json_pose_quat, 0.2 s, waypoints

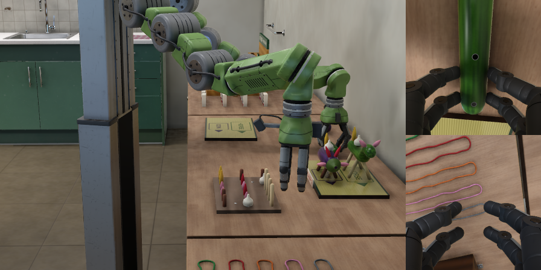R 548 -600 204, 0 0 -100, 0 100 0, 26, tips 18 -21 147, 18 21 147, -18 21 147, -18 -21 147. L 626 233 37, 1 1 -100, 95 32 2, 28, tips 18 22 146, 18 -22 146, -18 -22 146, -18 23 146. Base. Camera 625 -1796 646, -22 94 -27, 97 23 0
{"right": {"position": [0.548, -0.600, 0.204], "rotation": [0.001, 0.000, -1.000, -0.001], "gripper": 0.026, "thumb": [0.018, -0.021, 0.147], "index": [0.018, 0.021, 0.147], "middle": [-0.018, 0.021, 0.147], "ring": [-0.018, -0.021, 0.147]}, "left": {"position": [0.626, 0.233, 0.037], "rotation": [0.003, 0.583, 0.812, 0.007], "gripper": 0.028, "thumb": [0.018, 0.022, 0.146], "index": [0.018, -0.022, 0.146], "middle": [-0.018, -0.022, 0.146], "ring": [-0.018, 0.023, 0.146]}, "base": [0.000, 0.000, 0.000]}

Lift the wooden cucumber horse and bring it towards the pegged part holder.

{"left": {"position": [0.626, 0.233, 0.061], "rotation": [0.002, 0.583, 0.812, 0.007], "gripper": 0.014, "thumb": [0.018, -0.002, 0.136], "index": [0.018, 0.011, 0.130], "middle": [-0.018, 0.012, 0.130], "ring": [-0.018, -0.011, 0.131]}}
